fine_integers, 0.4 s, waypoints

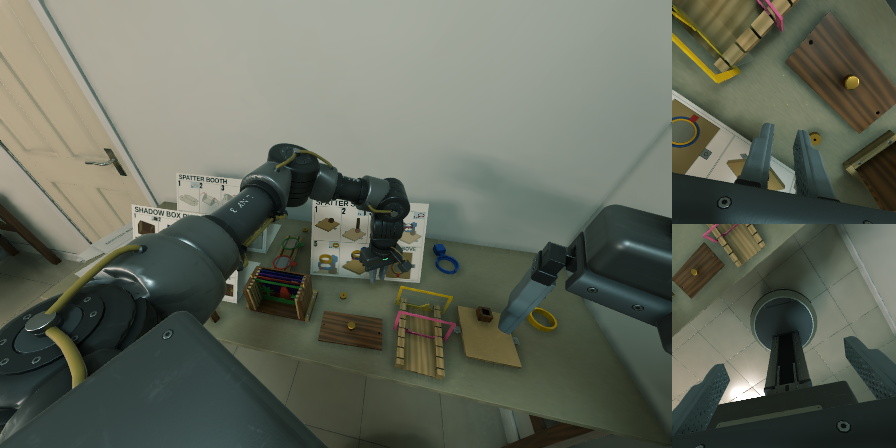R 309 -73 567, 0 0 -100, 0 -100 0, 110. L 577 222 168, -1 0 -100, -83 56 1, 20. Base. Head 36 40. Camera 120 50 779, 62 44 -65, 58 -81 0
30913,-7317,56674,31409,-25,-4,11000,57679,22157,16812,14764,-27662,-52,2023,0,0,0,6199,7012

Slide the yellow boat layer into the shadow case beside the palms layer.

30861,-7335,56724,31419,-28,3,11000,63103,14222,16470,23940,-20311,-50,2023,-5,0,-3,6193,7013
